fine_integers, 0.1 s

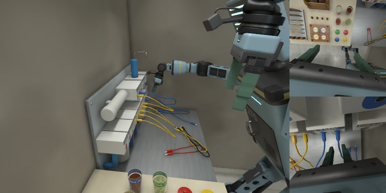R 628 -548 227, 33 11 -94, 14 -99 -6, 25. L 356 332 561, 13 -2 -99, -17 -99 0, 110. Base. Camera 496 688 693, 15 -91 -38, -99 -15 -3
62830,-54755,22695,-30030,-1976,-5271,2547,35558,33158,56074,31106,-2659,2099,11000,0,0,0

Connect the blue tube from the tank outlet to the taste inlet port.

58498,-54314,23005,-29057,-5788,-5219,2547,35529,33122,56108,31114,-2662,2107,11000,20,-6,5
